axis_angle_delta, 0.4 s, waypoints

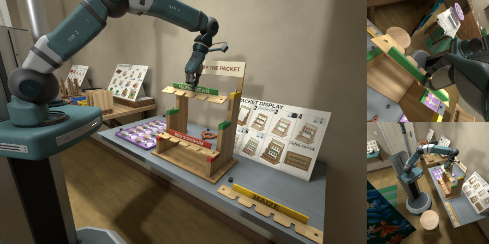R 491 311 343, 0 34 -94, -51 -81 -29, 0, tips 16 39 124, 17 55 125, 7 45 63. Base. Camera 559 -451 446, -13 94 -33, 99 15 4

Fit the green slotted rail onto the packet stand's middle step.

position: 2.2 0.6 -6.1; rotation: 0.32 -0.58 -0.75 2.4; thumb: 0.2 1.0 -0.3; index: 0.1 -0.9 -0.3; middle: 0.0 0.0 0.0
base: 0.0 0.0 0.0
